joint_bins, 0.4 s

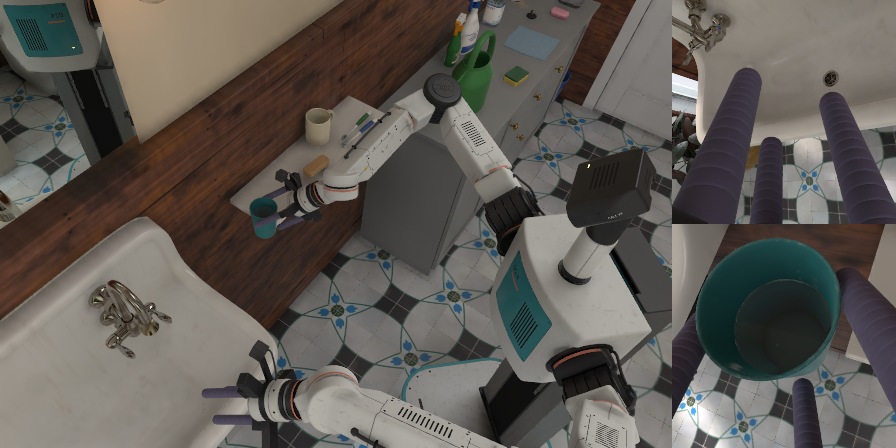R joints 138 70 44 120 36 70 24, 681 -387 1099, 75 -18 -64, 11 -92 38, 84. L joints 142 37 45 92 91 33 -5, 807 162 1269, 79 -29 -53, -56 -70 -45, 46. Torso joints 745. Camera 699 531 2243, -13 -60 -79, -99 16 5

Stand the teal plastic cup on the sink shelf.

145 160 116 117 117 142 103 163 128 128 128 128 128 128 128 101 128
